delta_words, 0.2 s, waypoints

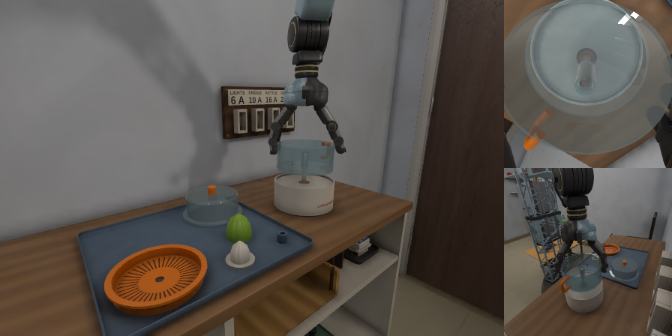R 141 126 710, 0 100 -2, -97 1 24, 152, tips 0 -96 174, 30 79 178, 0 83 177, -30 78 179. Camera 1100, 0 25 97, 100 1 0

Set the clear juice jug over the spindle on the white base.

R down 21 tipaway 0 close 12t500512505i500493501m500487503r500495501
